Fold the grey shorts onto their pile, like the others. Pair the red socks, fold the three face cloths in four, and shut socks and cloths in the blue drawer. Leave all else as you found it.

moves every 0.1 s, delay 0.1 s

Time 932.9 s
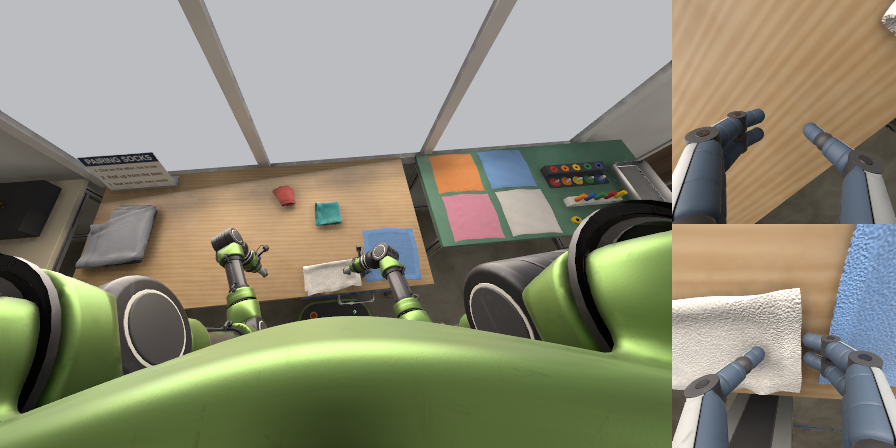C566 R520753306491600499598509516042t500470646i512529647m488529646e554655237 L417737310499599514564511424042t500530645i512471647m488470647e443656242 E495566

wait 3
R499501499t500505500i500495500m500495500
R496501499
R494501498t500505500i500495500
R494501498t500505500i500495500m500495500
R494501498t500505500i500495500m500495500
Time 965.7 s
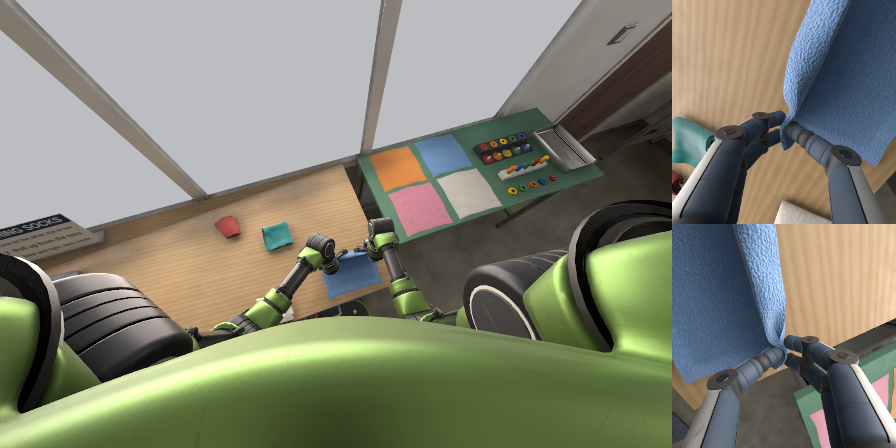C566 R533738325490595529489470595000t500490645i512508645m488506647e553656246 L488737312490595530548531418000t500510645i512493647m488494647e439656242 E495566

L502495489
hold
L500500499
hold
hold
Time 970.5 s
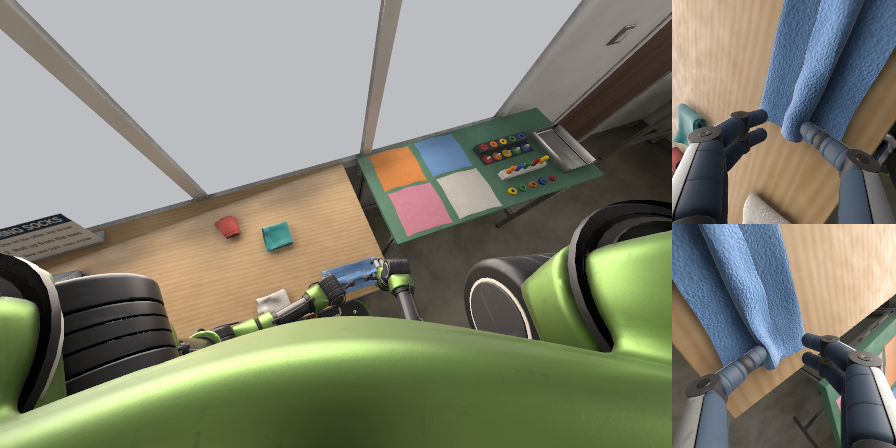C566 R539745307484585550496449586039t500472645i512527646m488527646e554649219 L492745293485586549542551425036t500527645i512474646m488474646e426655236 E495566

R499504502481499494500 L500504504481500495500
R499504502479499493500 L500505505479500494500
R499505502478499493500 L500505504479500493500
R499504501478500493500 L501505503479499493500
R501504495482500494500 L502504497483499494500
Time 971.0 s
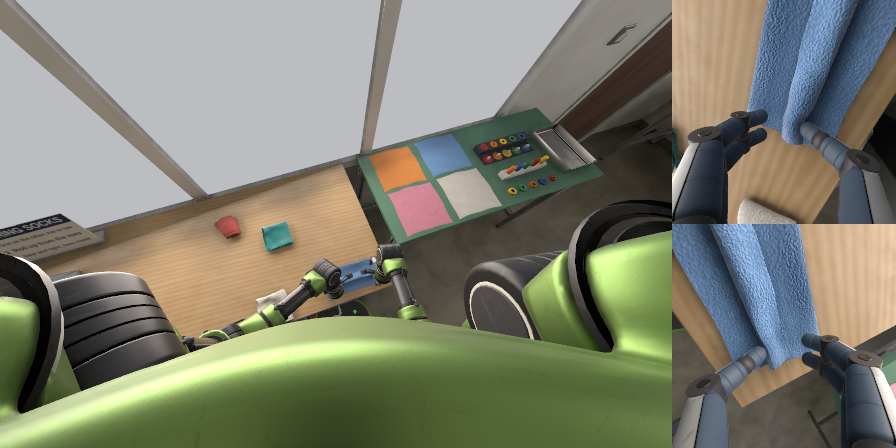C566 R539748307492597524492475597039t500472645i512527646m488527646e554654233 L492748293492597524546525415036t500527645i512474646m488474646e434656238 E495566

R502503488486500495500 L503503491486500496500
R504503483489500496500 L504502485490500497500
R505502481491500497500 L505502481491500497500
R506501479494500498500 L505502480
R506501478 L505501479
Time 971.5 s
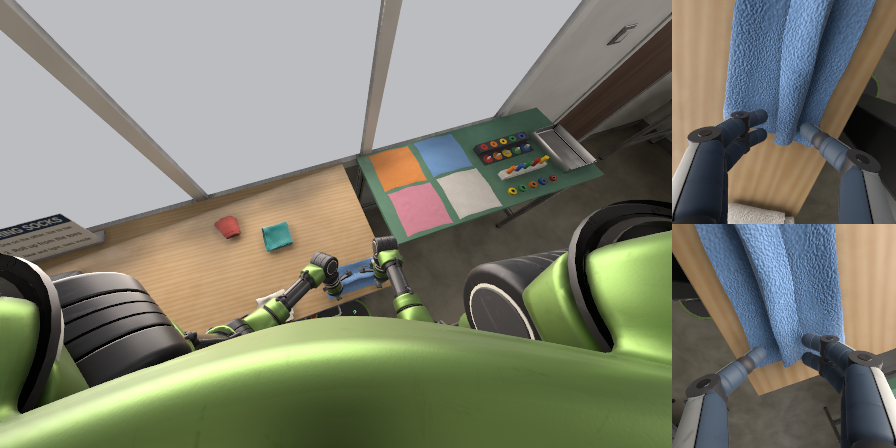C566 R541749301497600508491492599039t500472645i512527646m488527646e554655238 L494749288497600508547508412036t500527645i512474646m488474646e436656240 E495566

R506501478 L505501478
R506500479 L505500478
R506500479 L506500478
R506500480 L506500479
R504500485 L504500484
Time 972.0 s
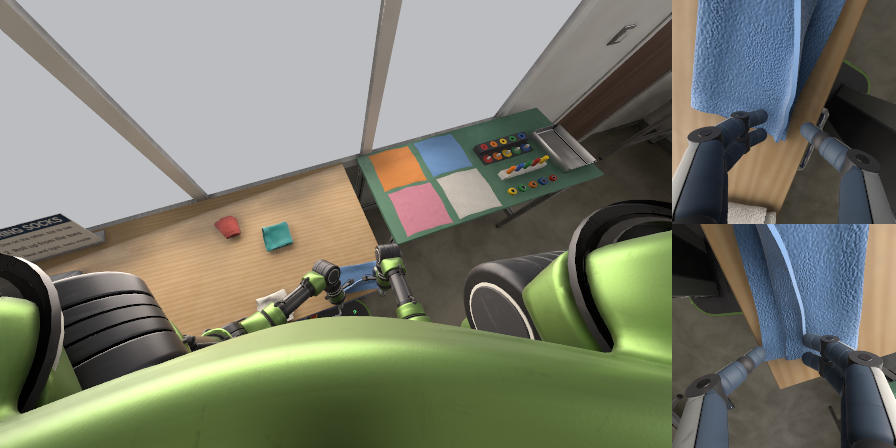C566 R543749294498600507491493599039t500472645i512528646m488527646e555654232 L496749281497600507547508412036t500527645i512474646m488474646e433656238 E495566

Ri500499500
hold
Ri500499501
hold
hold
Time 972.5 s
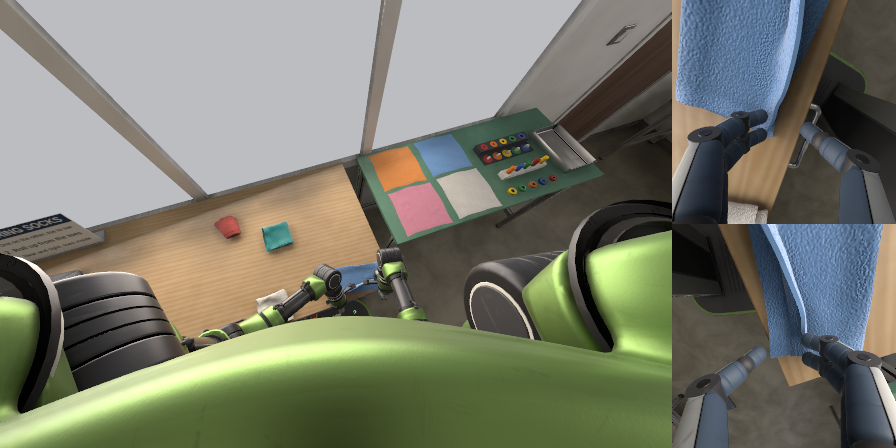C566 R544749291498600507491493599038t500472645i512527646m488527646e555653229 L497749278498600507547508412036t500527645i512474646m488474646e432656237 E495566

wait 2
R501497499500501500500 L500500499
R502495500
R503492500500502500500i500501500 L500500498
R503491501501502501500
R504489501502504501500 L501500497
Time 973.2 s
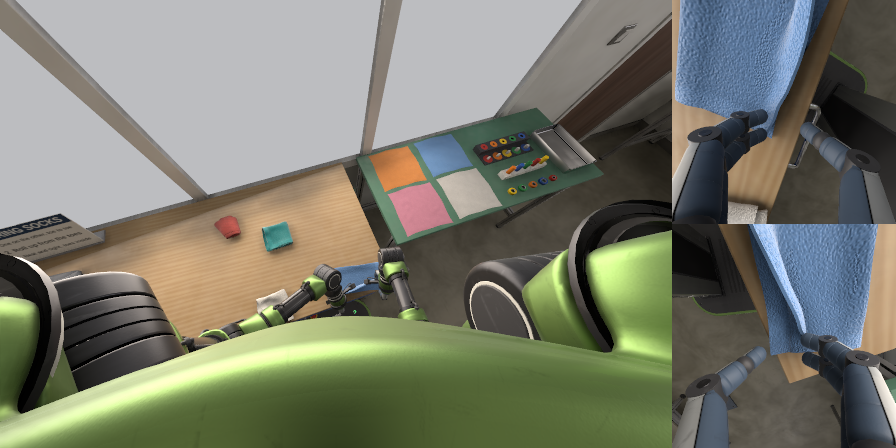C566 R545747291498600507493493599038t500472645i512527647m488527646e555652228 L497749277498600507547508412036t500527645i512474646m488474646e432656237 E495566

R505488502502506501500
R506486503503508501500 L501500497
R506487503502509502500 L501500497
R505490502
R503494501501504501500
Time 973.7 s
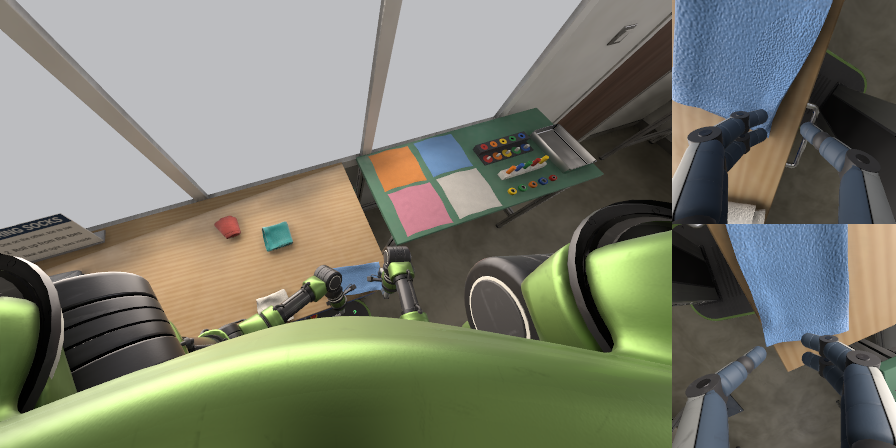C566 R547743292496599510502490599039t500472645i512527647m488527646e553652225 L497749276497600507547508412036t500527645i512474646m488474646e431655237 E495566

R501498500
hold
hold
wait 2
R499500501499507500500t500498500i500502500m500502500 L495487500
R498500503498514501500 L489475501500499500500
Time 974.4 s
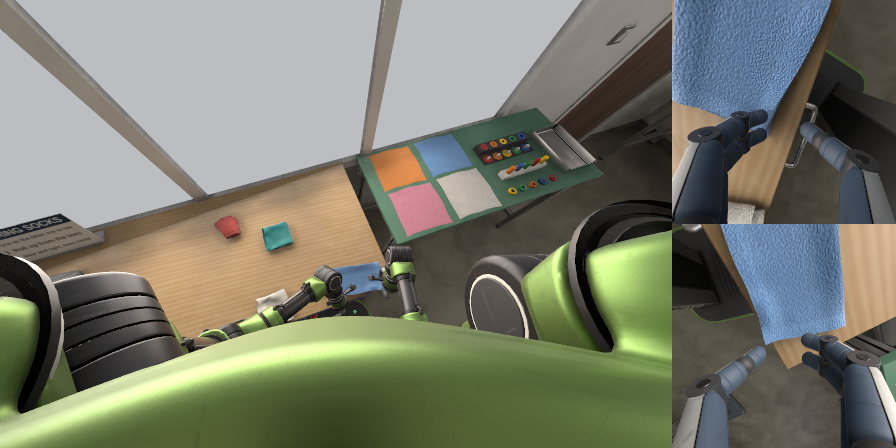C566 R547742292496599511504489599039t500472645i512527647m488527646e552651224 L497749276498600507547508412036t500527645i512474646m488474646e431655237 E495566

R498500505497520502500 L478472504501495500500
R497500505497522502500 L469478507502492500500
R497500506497522502500 L462486510503490500500
R497500505497523502500 L459490512503489500500
R498500505497523502500 L458491512503489500500
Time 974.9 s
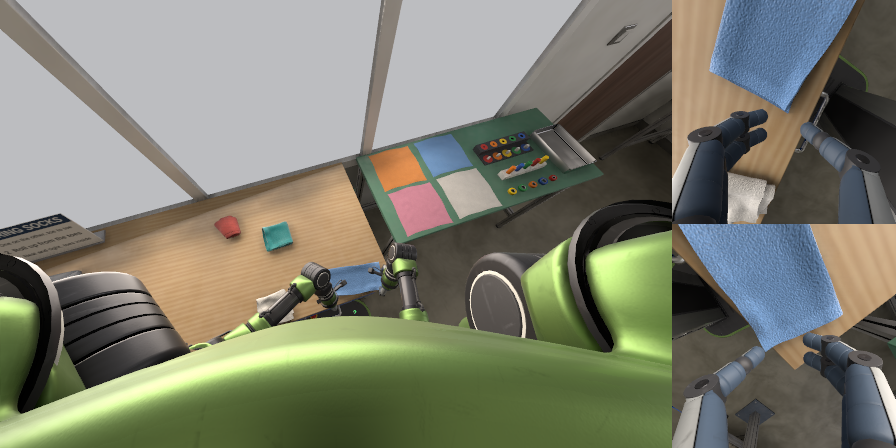C566 R546742295497600508534494594042t500470645i512529647m488529646e550652227 L486740279497600509555509417036t500527645i512474646m488474646e426653227 E495566

R498500505497523502500 L458492512503489500500
R498500506497522502500 L459492512503489500500
R498500506497522503500 L459493512503489500500
R498500505497523503500 L459494513503489500500
R498500505497523503500 L458495512502490500500
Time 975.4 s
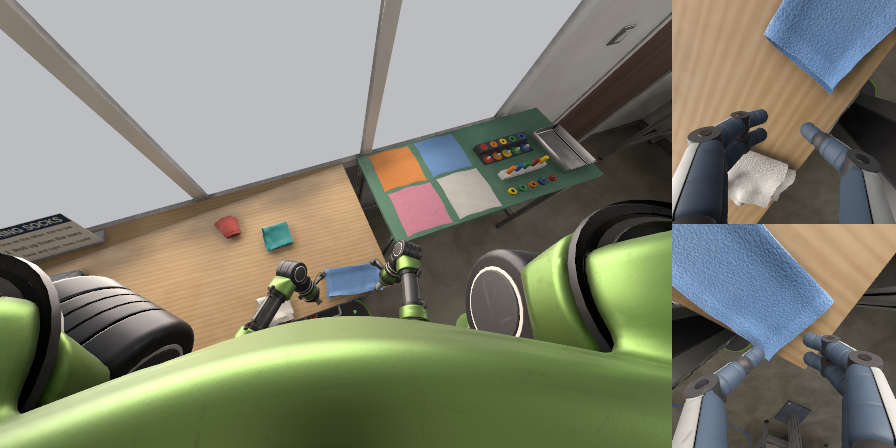C566 R546742297496600505559499580042t500470645i512529647m488529646e548653229 L470737284497599512567511426036t500527645i512474646m488474646e428651217 E495566

R498500505497523502500 L458496513502490500500
R498500505497522502500 L458497513502490500500
R498500505496523502500 L458497513502490500500
R498501506497523502500 L458498512502490500500
R498502506497523502500 L458497512502490500500
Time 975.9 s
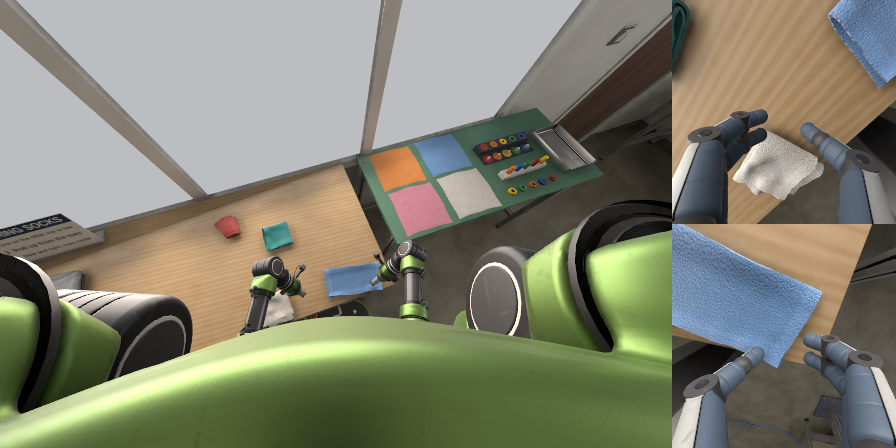C566 R545742299494600502582504557042t500470645i512529647m488529646e546653231 L453736290496599514576512437036t500527645i512474646m488474646e439650212 E495566

R498505506497522502500 L457497512501489500500
R497510505497522502500 L457497513501489499500
R497515505497522502500 L457497513501490499500
R497519504497523502500 L458498513502490499500
R498520504497522502500 L460497512502490500500
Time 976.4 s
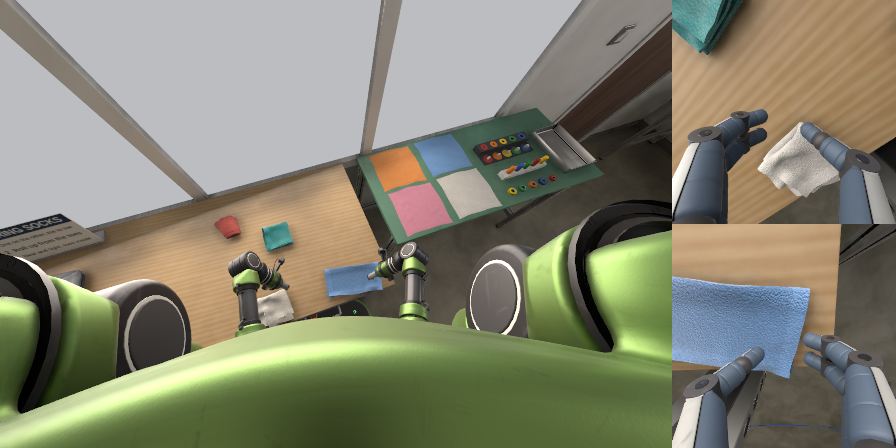C566 R544746301491600499595508529042t500470645i512529647m488529646e545653232 L436735295496599515585511449036t500527645i512474646m488474646e450652217 E495566

R498515502498516502500 L471498508
R499508501
hold
L499500500
hold
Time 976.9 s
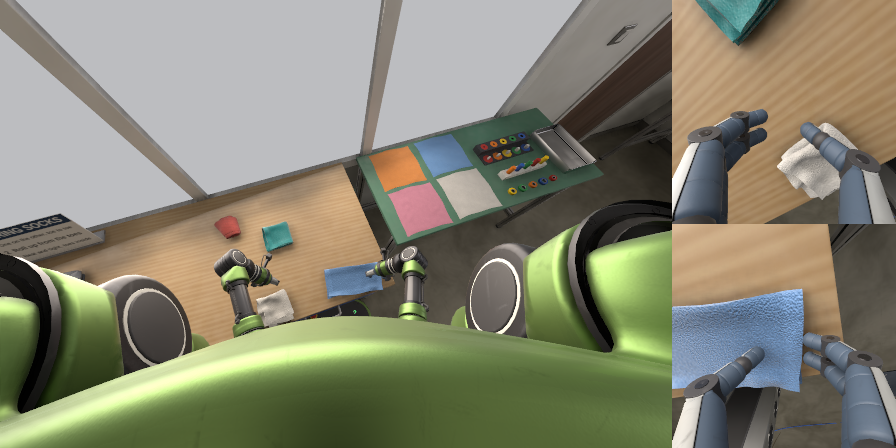C566 R543750302489599499599511512042t500470645i512529647m488529646e545654233 L427734298495599516589512455036t500527645i512474646m488474646e453653223 E495566

hold
hold
R500502500500500499500
R501504500
R501506499500500498500
R502506499
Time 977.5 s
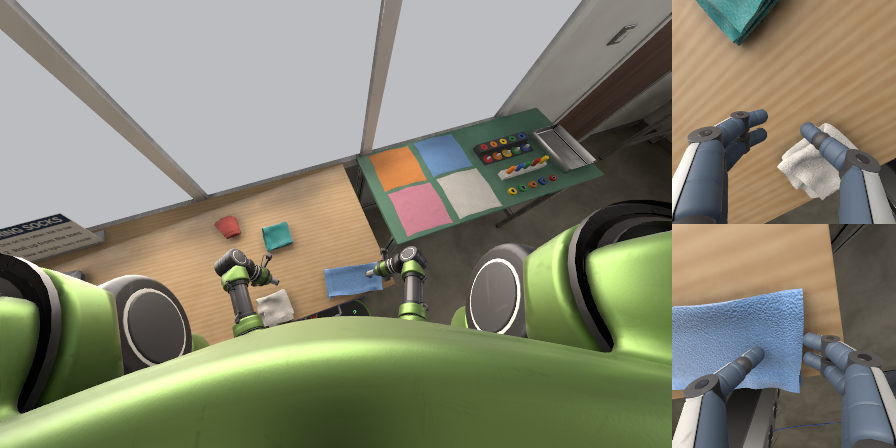C566 R543751302490599499599510512042t500470645i512529647m488529646e545654233 L427734298495599516589512455036t500527645i512474646m488474646e453653223 E495566

hold
R501502500
hold
hold
Rt500501500
R500501499
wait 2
R500501500
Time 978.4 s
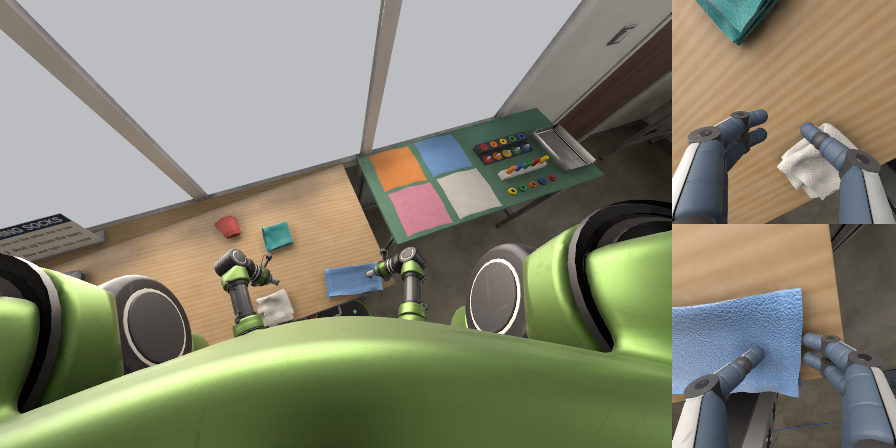C566 R544753302491600499599509512042t500470645i512529647m488529646e545654234 L427734298495599516589512455036t500527645i512474646m488474646e453653224 E495566

R500502500
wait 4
R499501499t500505500i500495500m500495500
R496501499
R494501499t500505500
R493501499t500505500i500495500m500495500
R494501499t500505500i500495500
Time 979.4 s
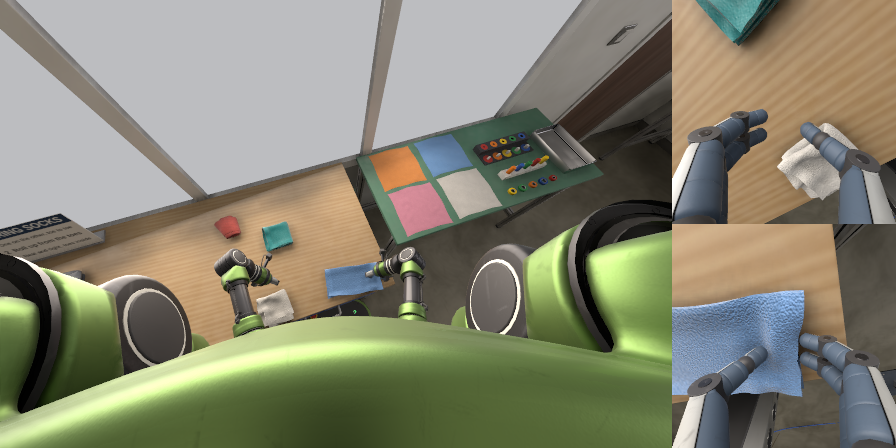C566 R543753302491600499599509512034t500474645i512525646m488525646e545654234 L427734298495599516589512455036t500527645i512474646m488474646e453653223 E495566

R494501499t500504500i500495500m500495500
R495501499t500504500i500495500m500495500
R495501499t500504500i500495500m500495500
R495501499t500503501i500495500m500495500
R496501499t500503501i500495500m500495500
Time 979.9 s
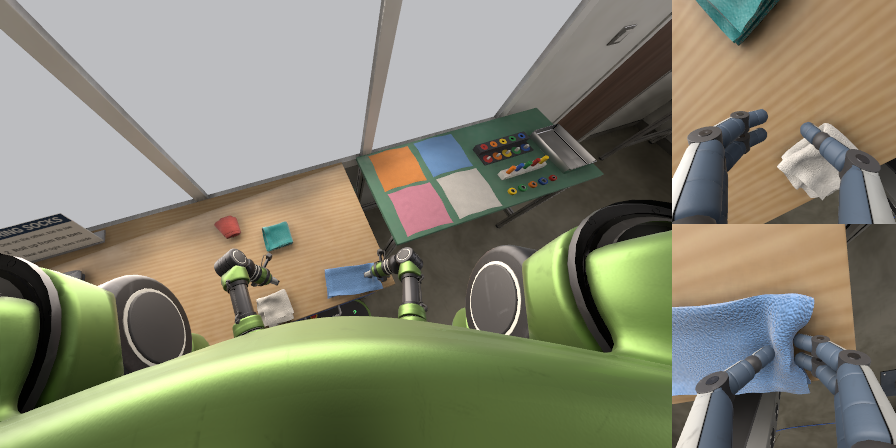C566 R540753302491600499599509512018t500483645i512517647m488518647e546654233 L427734298495599516589512455036t500527645i512474646m488474646e453653224 E495566

R497501499t500503501i500495500m500495500
R497502499500501499500t500503501i500495500m500495500
Rt500504501i500494500m500494500
Rt500505500i500494499m500493499
R500501499t500499500i500493499m500492499
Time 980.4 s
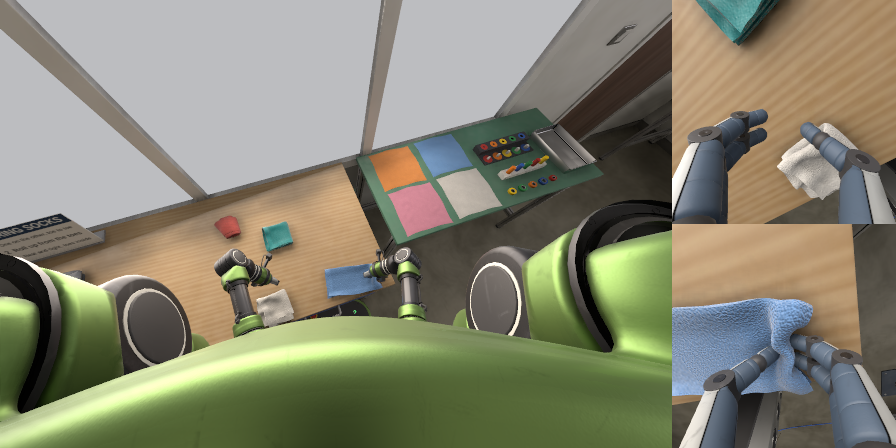C566 R539753302492600499599509511009t500487646i512513648m488514648e547654233 L427734298495599516589512455036t500527645i512474646m488474646e453653224 E495566

Rt500499500i500492499m500492499
Rm500497499
Ri500492499
R499502499i500491498
Rt500505498i500494497m500493497
Rt500511496i500489495m500488496
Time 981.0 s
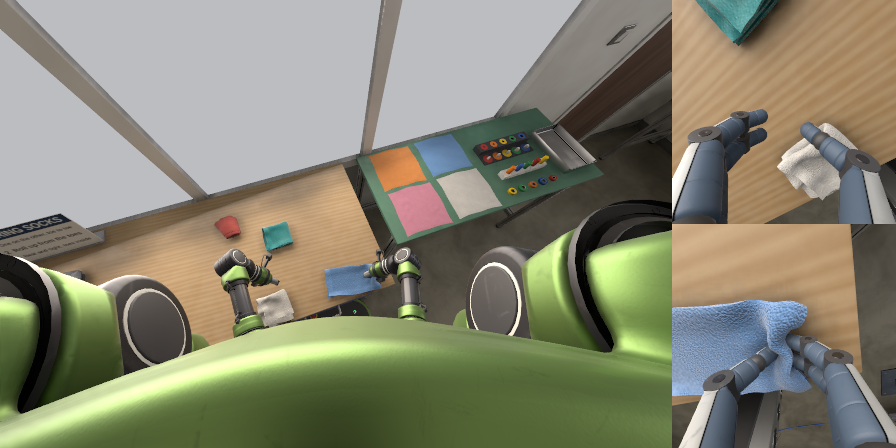C566 R539753302492600499599508511008t500485646i512509649m488512648e546653232 L427734298495599516589512455036t500527645i512474646m488474646e453653224 E495566

Rt500517492i500485492m500484493
Rm500485494
Rt500516493
R500499500
R498495499500500499500
R495490498501499497500
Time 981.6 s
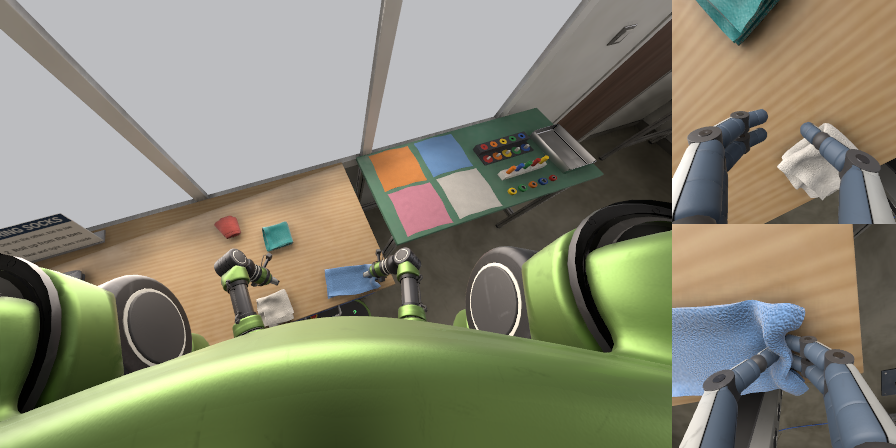C566 R539752302492600499599508511003t500487645i512507647m488508646e547653232 L427734298495599516589512455036t500527645i512474646m488474646e453653223 E495566

R491486497501499494500
R487483497502499492500
R484482497502500490500
R483481497502500490500
R480481497501500489500
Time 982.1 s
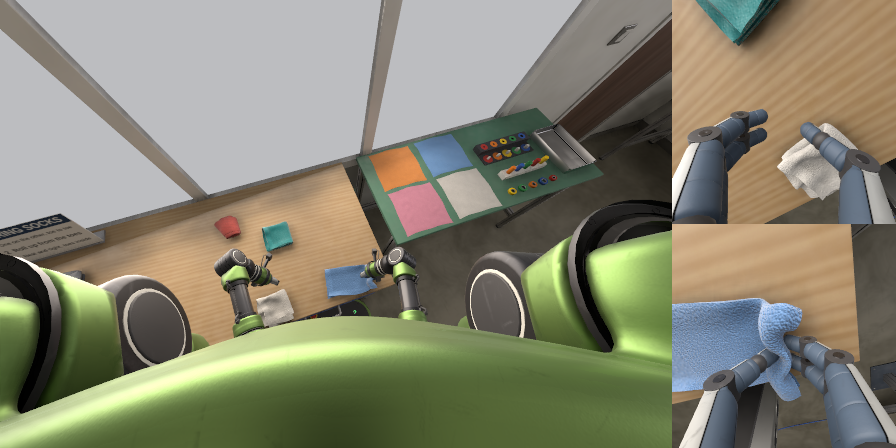C566 R535747301502600500599498512003t500487645i512507647m488507647e552652225 L427734298495599516589512455036t500527645i512474646m488474646e453653223 E495566

R476481496501500490500
R472480496501500490500
R471480495501500490500
R470480495501500490500
R470481495501500490500
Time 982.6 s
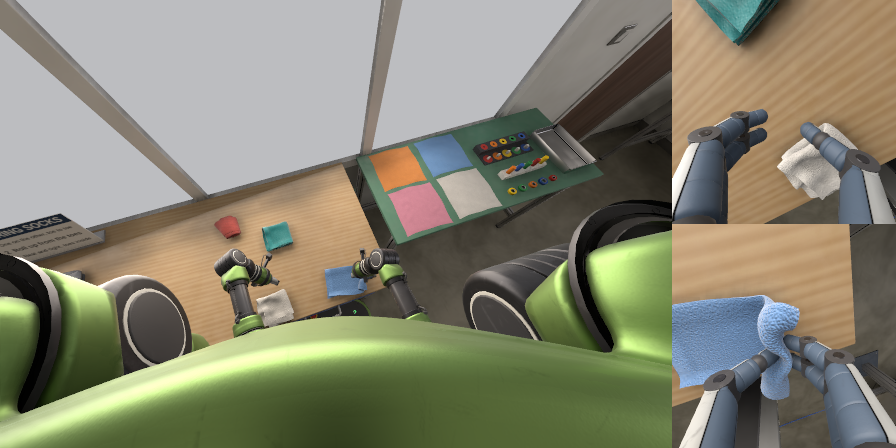C566 R525739299517599502598483512003t500488645i512507647m488508647e564651226 L427734298495599516589512455036t500527645i512474646m488474646e453653223 E495566

R467490494502500489500
R464502494502500486500
R461512494502500484500
R460517494502501482500
R461520493502501482500
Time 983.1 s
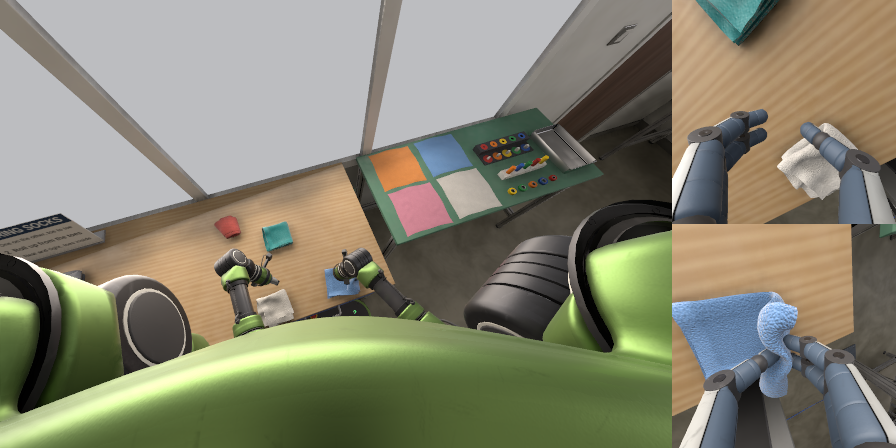C566 R512738298535594504593465512003t500488644i512507647m488508647e566654241 L427734298494599516589512455036t500527645i512474646m488474646e453653224 E495566

R464523493502500482500
R466525494502500482500
R468525494502500483500
R476519496502500487500
hold
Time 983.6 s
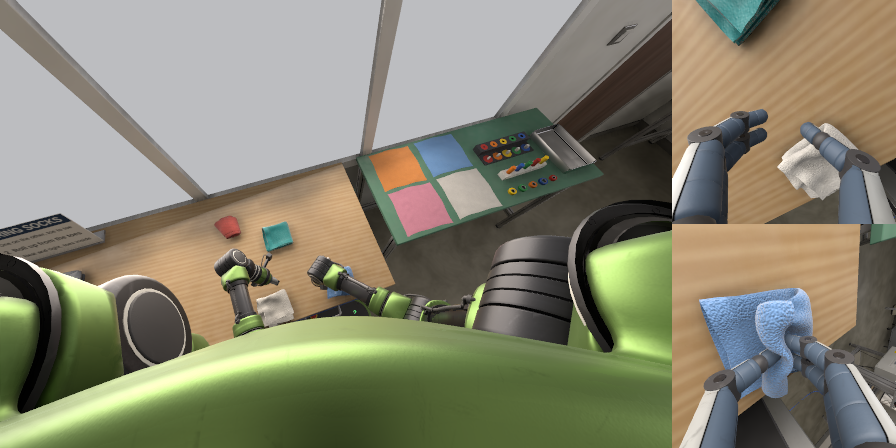C566 R498747295558581507581442510002t500489644i512508647m488508647e548656257 L427734298495599516589512455036t500527645i512474646m488474646e453653223 E495566

hold
L501499499
R501500499
hold
R501499499500500501500t500512495i500487494m500488494
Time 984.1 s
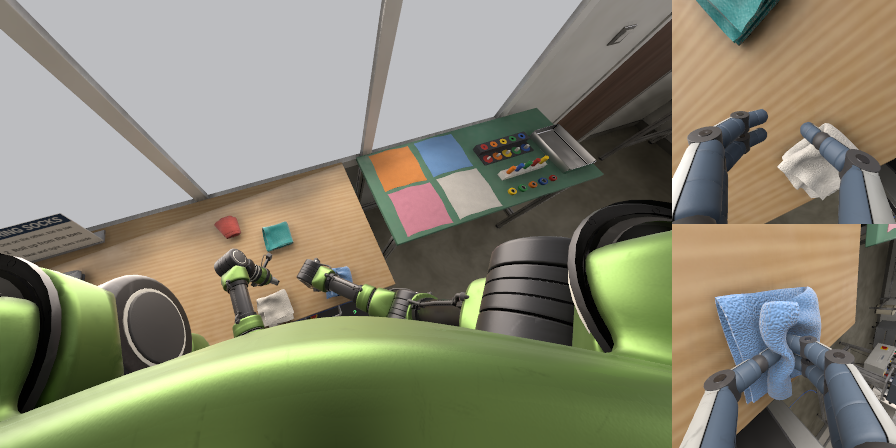C566 R496749295561579507578438509002t500489644i512508647m488508647e545656258 L427734298495599516589512455036t500527645i512474646m488474646e453653223 E495566

R502498500499500505500t500503498i500498497m500498497
R505497501499500509500t500489501i500513499m500513499
R507496502499501511500t500483501i500519499m500519499
R508495502499501512500t500482501i500519500m500519500
R508495502499501512500t500490500i500512500m500511500
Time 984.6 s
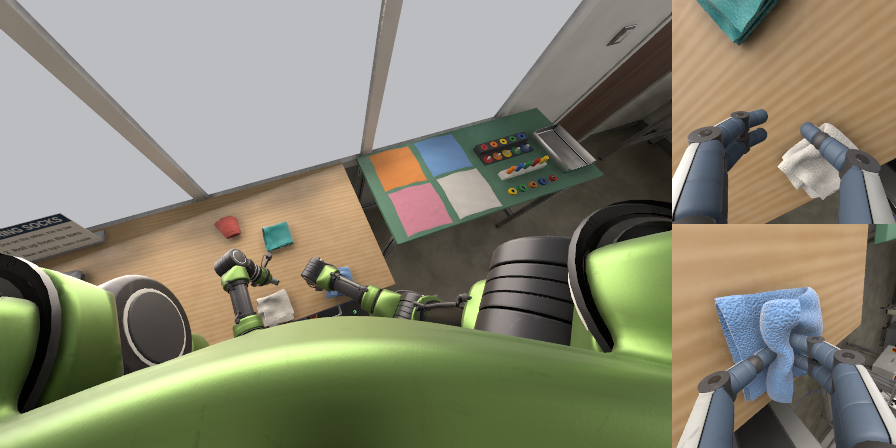C566 R497748295555583506583445510021t500480645i512517646m488518646e550656256 L427734298495599516589512455036t500527645i512474646m488474646e453653223 E495566

R507496501499500512500t500497500i500504500m500504500
R507496502499500512500
R506496501499500511500
R504497501
R502498500500500504500
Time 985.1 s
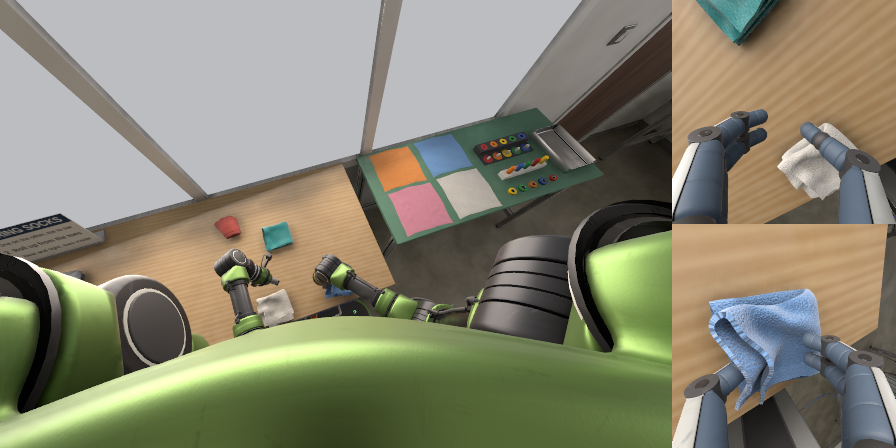C566 R499747296540591504591460510041t500471645i512528646m488529646e558656250 L427734298495599516589512455036t500527645i512474646m488474646e453653223 E495566

hold
hold
hold
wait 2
R496499499499500506500
R491499499498500511500
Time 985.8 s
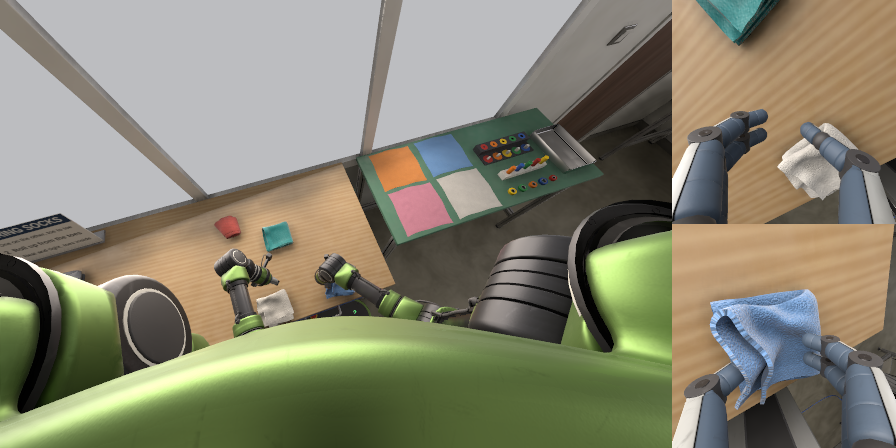C566 R500746296537593504592463510041t500471645i512528646m488529646e560656249 L427734298495599516589512455036t500527645i512474646m488474646e453653223 E495566

R487499499498500516500
R485499498498500517500
R485499498498500516500
R484498498499499515500
R484499498499500513500
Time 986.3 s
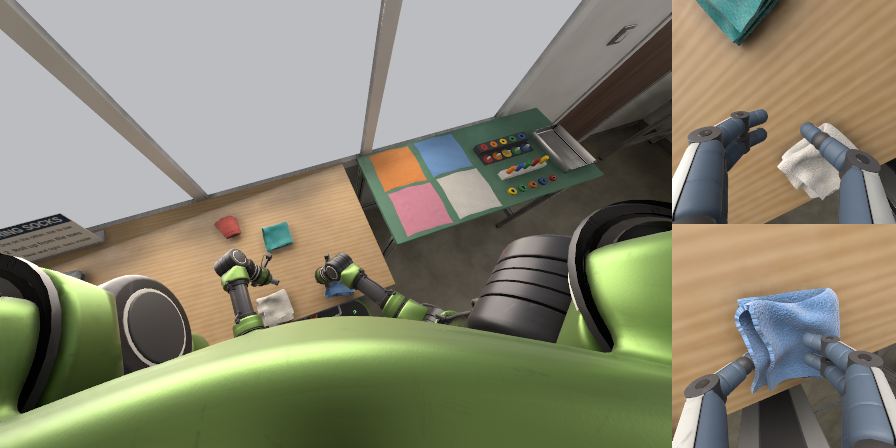C566 R494746296519598502598481511041t500471645i512528646m488529646e562655246 L427734298495599516589512455036t500527645i512474646m488474646e453653223 E495566

R484499498499500512500
R483499498499500511500
R484498498499500511500
R485494498499500509500
R487489498499500508500
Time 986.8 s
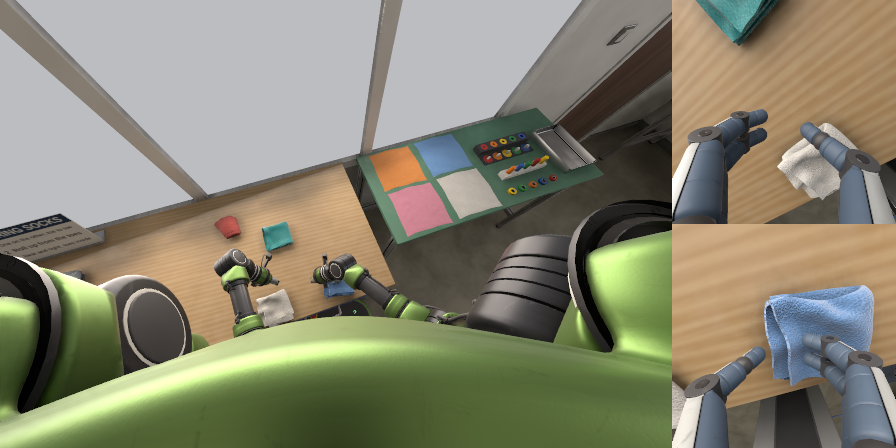C566 R486746295501600500599499511041t500471645i512528646m488529646e563655245 L427734298495599516589512455036t500527645i512474646m488474646e453653223 E495566

R487485498499500506500
R488484498499500505500
R491488499
hold
R499498500500500501500
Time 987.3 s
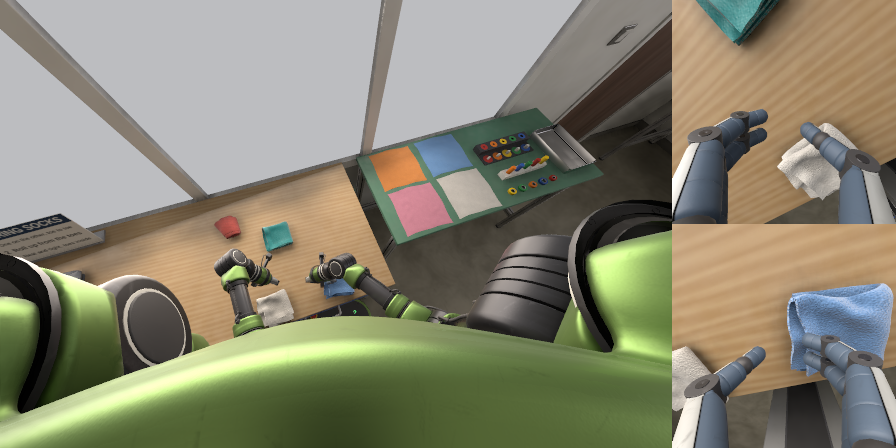C566 R482741295494600499599506511041t500471645i512528646m488529646e563655244 L427734298495599516589512455036t500527645i512474646m488474646e453653223 E495566

R500499499
hold
hold
L487499511500493499500t500509500i500491500m500491500
L473499524501486497500t500517500i500483500m500483500
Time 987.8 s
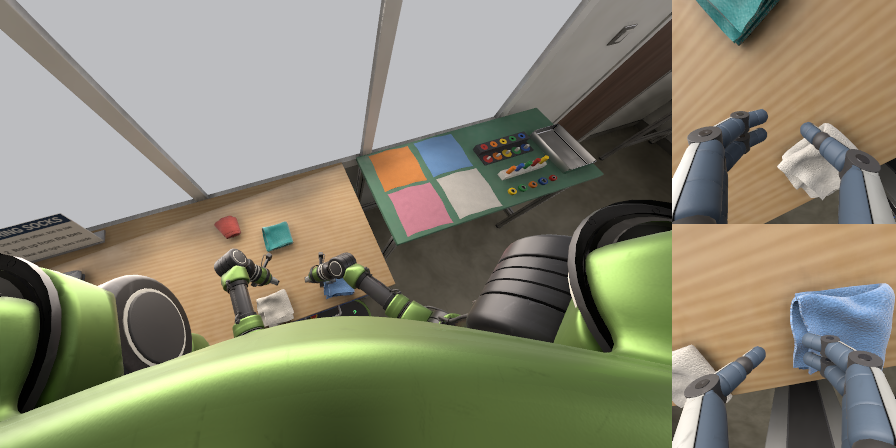C566 R481740295493600499599507511041t500471645i512528646m488529646e563655244 L427734298495599516589512455036t500527645i512474646m488474646e453653223 E495566

L461499535501480497500t500524500i500476500m500476500
L457499538501478496500t500526500i500473500m500473500
L456499539501478497500t500519500
R500500500 L456498538501478496500
L456498538502478497500
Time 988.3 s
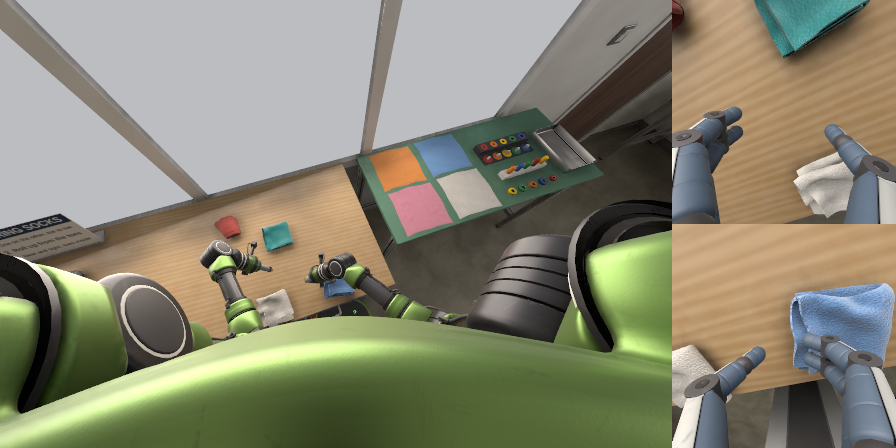C566 R481740295493600499599507511041t500471645i512528646m488529646e564655244 L412734312495599516598508481100t500559646i512442647m488442647e445656240 E495566

L456498537502477497500
L457498538502477497500
L457498538501477497500
L457498538501478496500
L456498538502478496500
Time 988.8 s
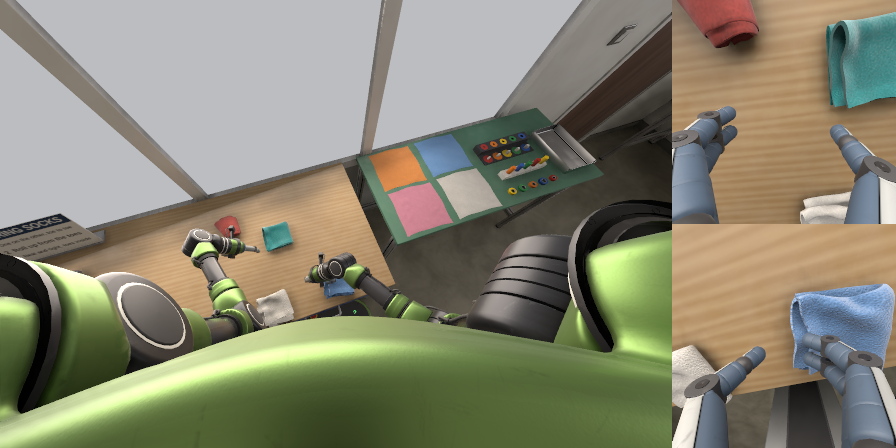C566 R481740295493600499599507511041t500471645i512528646m488529646e563655244 L396734326495599516599504510104t500561646i512440647m488440647e436656252 E495566

L457498538502478497500
L459498535502479497500
L471498525501485498500
hold
L495498504
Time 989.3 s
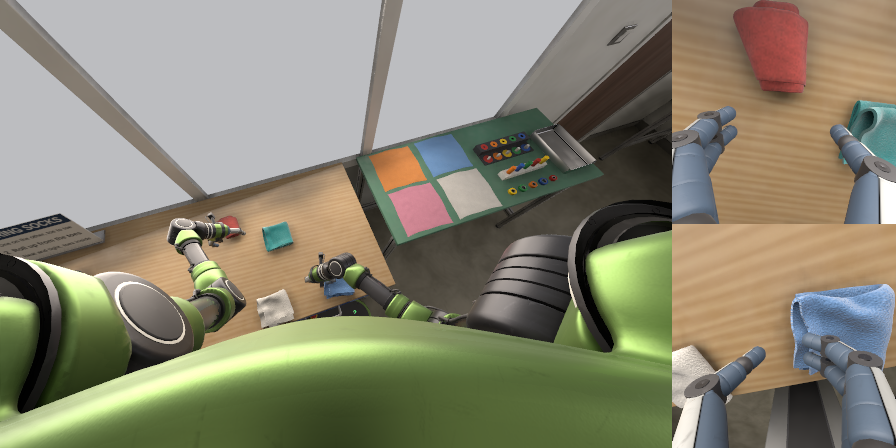C566 R482740295493600499599507511041t500471645i512528646m488529646e564655244 L379734341495599516592498538104t500561646i512440647m488440647e422652265 E495566

L500498500
hold
hold
hold
hold
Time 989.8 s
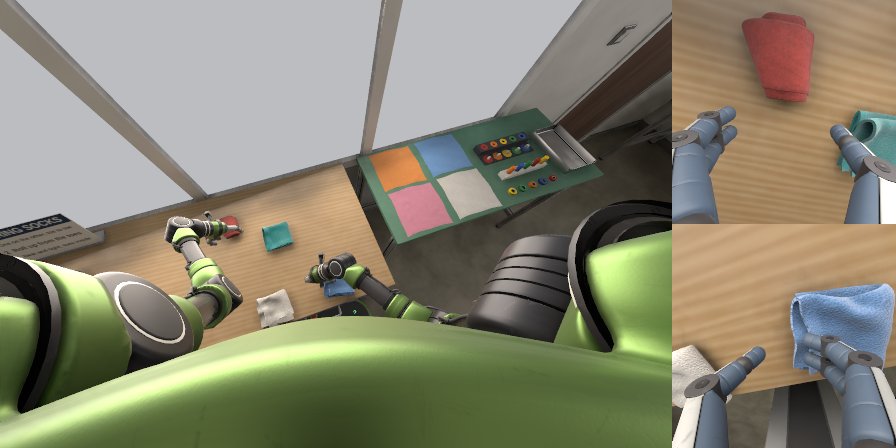C566 R482740295493600499599507511041t500471645i512528646m488529646e564655244 L378733342495599516591498540104t500561646i512440647m488440647e421652266 E495566

L502499499
hold
hold
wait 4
Re501505499 L501498499e502506498
R501499499e502509498 Le503510497
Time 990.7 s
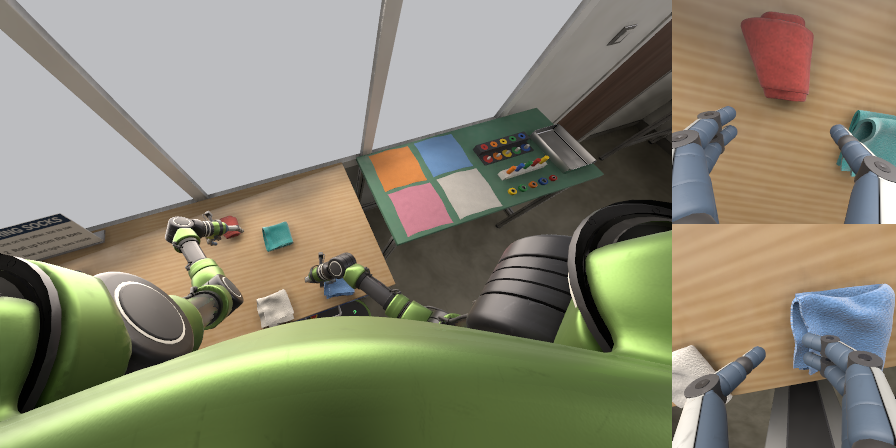C566 R482740295493600499599507511041t500471645i512528646m488529646e564655244 L378733342495599516591498540104t500561646i512440647m488440647e422652266 E495566

Re503513497 Le504515496
Re504515497 Le503517496
Re504517496 Le503520496
Re504520496 Le504522496
Re504522496 Le504525496
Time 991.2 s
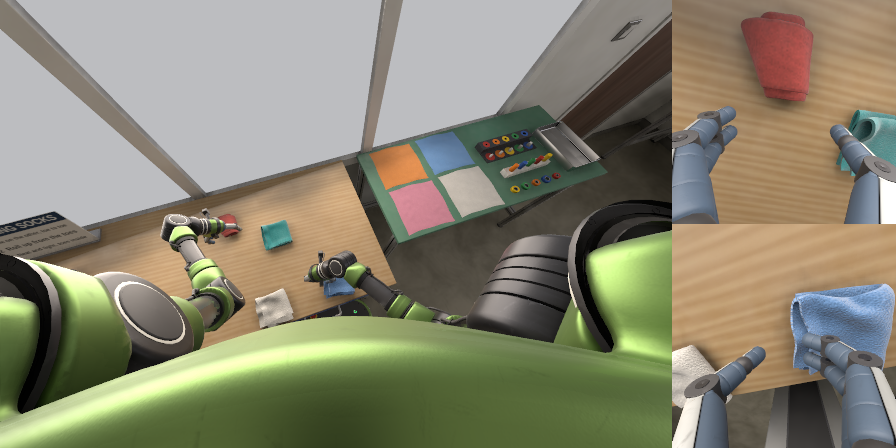C566 R482734295493600499599507511041t500471645i512528646m488529646e565655243 L378726342495599516591498540104t500561646i512440647m488440647e423652265 E495566

Re504524496 Le503527496
Re504526497 Le503528497
Re504527497 Le502529498
Re503527497 Le502529498
Re503527498 Le501529499
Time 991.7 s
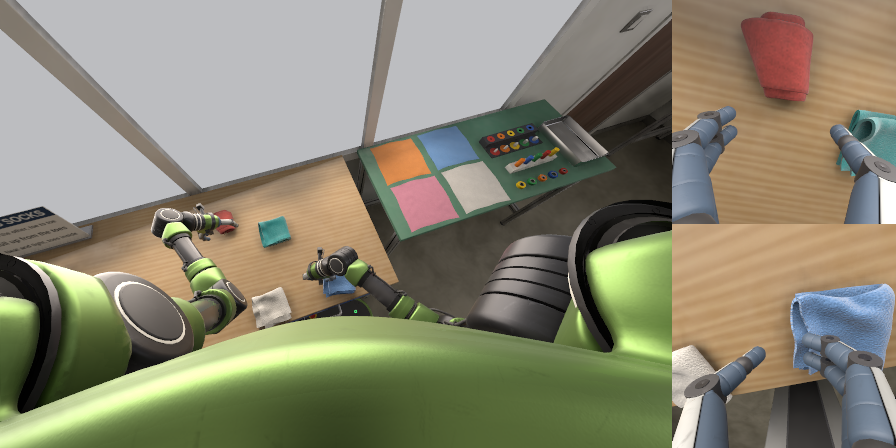C566 R482723295493600499599507511041t500471645i512528646m488529646e567654241 L378716342495599516591498540104t500561646i512440647m488440647e424653263 E495566

Re502527498 Le501528499
Re501527499 Le500528500
Re501527499 Le500528500
Re500528500 Le499528501
Re500528500 Le499528501
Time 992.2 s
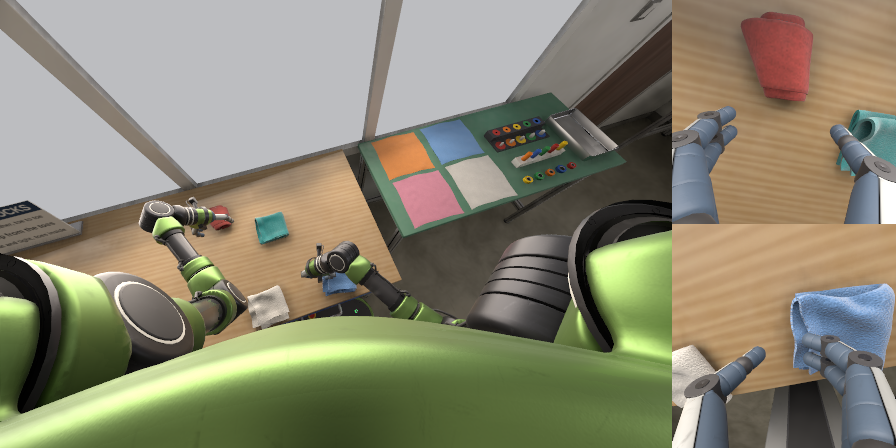C566 R482711295493600499599507511041t500471645i512528646m488529646e568654240 L378704342495599516591498540104t500561646i512440647m488440647e424653263 E495566

Re499526501 Le498525502
Re499523501 Le498522502
Re499519501 Le498518502
Re499516501 L500500499e498515502
R501501499 Le499512501
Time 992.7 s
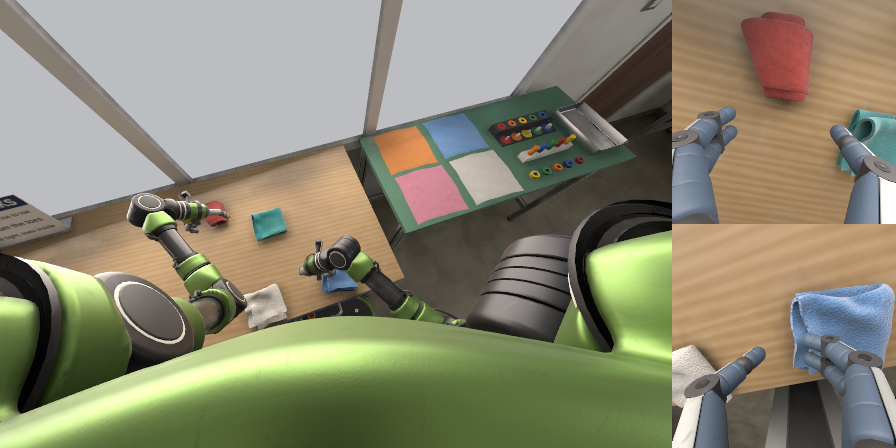C566 R482703295493600499599507511041t500471645i512528646m488529646e568653240 L378696342495599516591498540104t500561646i512440647m488440647e424652264 E495566

hold
L501500499
hold
hold
L496503509498497499500t500506500i500494500m500494500
L490505519496495499500
